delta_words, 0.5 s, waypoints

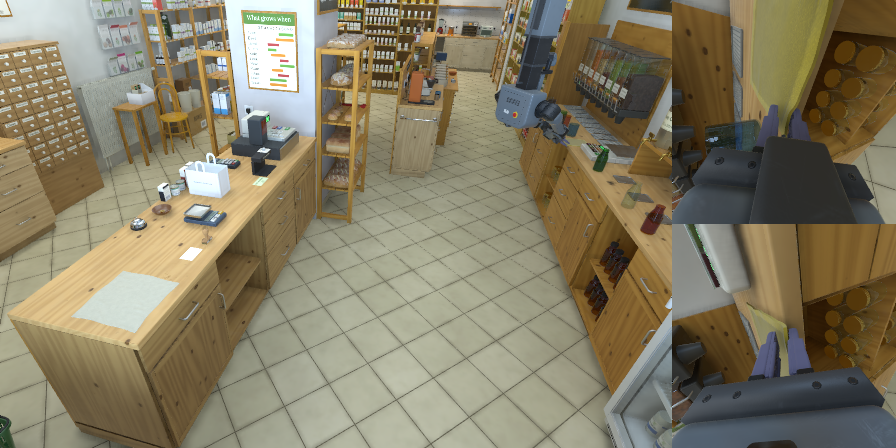R 2065 1161 3210, 86 49 -16, -48 87 10, 16. L 2101 1160 3352, 86 48 -17, -47 88 9, 18. Base. Camera 2050, 1 54 84, 100 -2 0

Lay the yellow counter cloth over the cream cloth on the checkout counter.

R left 1 up 6 away 1 tipaway 0 open 1 L left 1 up 6 away 1 tipaway 0 close 2 B500500500
